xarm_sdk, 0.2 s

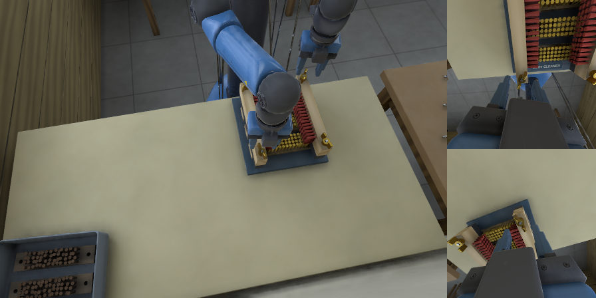R 506 -95 163, -1 0 -100, -17 -99 0, 46. L 298 88 163, 1 0 -100, -25 -97 0, 46. Base. Camera 767 -234 789, -38 5 -92, 16 99 -1
right.set_servo_cartesian([505.6, -95.3, 163.4, 179.8, 0.4, -9.8])
right.set_gripper_position(419)
left.set_servo_cartesian([297.8, 87.8, 163.4, -179.9, -0.4, -14.7])
left.set_gripper_position(416)
base.move(0.0, 0.0, 0.0)

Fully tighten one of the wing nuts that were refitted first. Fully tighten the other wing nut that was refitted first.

right.set_servo_cartesian([513.7, -95.4, 159.1, 180.2, 0.0, -7.3])
left.set_servo_cartesian([289.1, 87.5, 159.2, -180.2, -0.1, -14.8])
base.move(0.0, 0.1, 0.0)
